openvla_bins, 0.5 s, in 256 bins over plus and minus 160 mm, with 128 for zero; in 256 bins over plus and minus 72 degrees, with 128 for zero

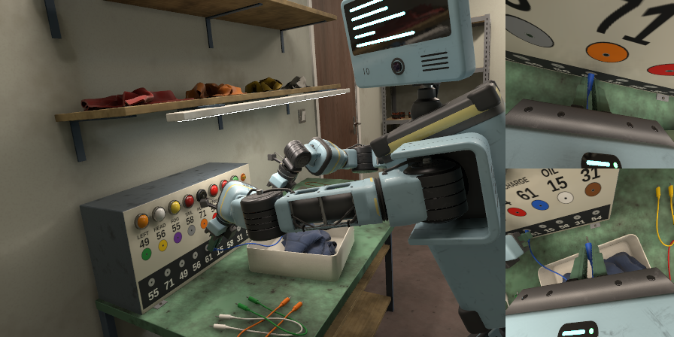R 63 115 1277, -40 78 48, 55 -21 81, 11. L -132 255 1186, -38 79 47, 54 -22 81, 10. Base. Camera 560, -10 -97 -20

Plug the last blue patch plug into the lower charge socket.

128 128 128 128 128 128 0 121 127 133 128 128 128 0 128 128 128
